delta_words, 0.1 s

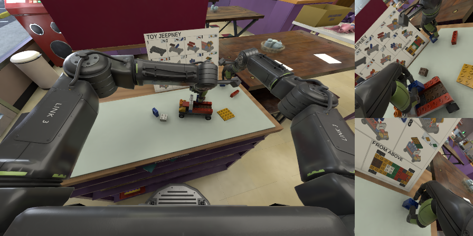R 288 440 624, 1 100 -1, -2 1 100, 7, tips 18 32 107, 18 64 108, 6 43 74, -10 40 66, -21 39 59. L 105 390 426, -1 100 7, -8 6 -99, 4, tips 17 -33 106, 18 -59 107, 7 -45 63, -10 -43 56, -22 -42 51. Base. Head 0 52. Camera 477, 0 79 61, 100 0 0

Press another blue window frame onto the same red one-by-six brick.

R down 4 open 2t500496500i500497500m500500500r500500499l500500501 L left 1 down 5 tipaway 0 close 4t500496499i501507497m500501501r500500500l500500500
